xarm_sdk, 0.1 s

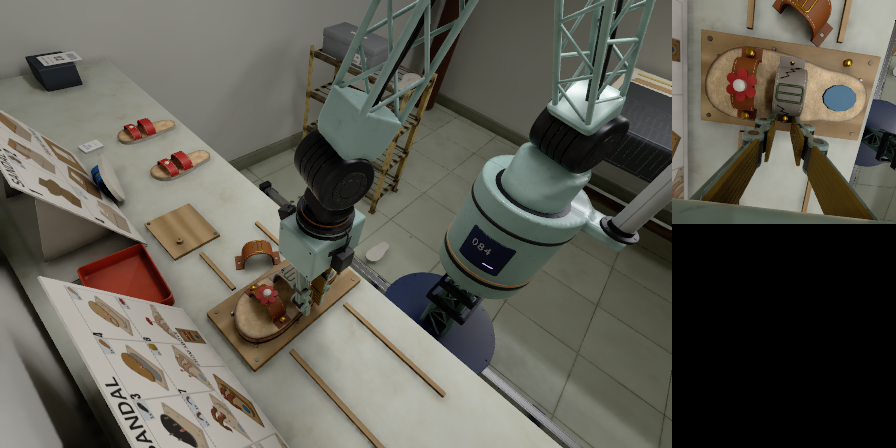R 645 -185 65, 0 0 -100, -100 -1 0, 25. Camera 944 53 693, -56 -40 -72, -69 71 15
arm.set_servo_cartesian([645.5, -184.6, 64.7, 180.0, -0.2, -89.4])
arm.set_gripper_position(120)

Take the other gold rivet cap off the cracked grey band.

arm.set_servo_cartesian([645.4, -184.8, 61.7, 180.3, 0.2, -89.4])
arm.set_gripper_position(72)
